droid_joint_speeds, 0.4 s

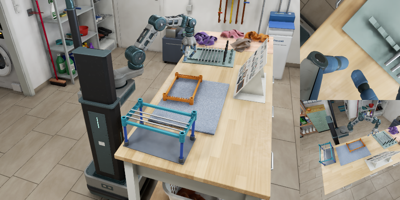R joints 35 2 37 70 1 73 51, 572 -377 961, -1 0 -100, 4 -100 0, 14, tips 0 -17 157, 124 0 138, 0 16 157, -124 0 138. Torso joints 573. Base. Camera -1321 -836 1812, 77 33 -55, 37 -93 -4

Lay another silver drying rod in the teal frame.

[-0.02, -0.02, 0.18, -0.26, -0.05, 0.07, 0.00, 0.91, 0.000, 0.000, 0.000, 0.000, 0.000, 0.000, 0.000, 0.000, 0.000, 0.000, 0.000, 0.000, 0.000, 0.000, 0.000, 0.000]
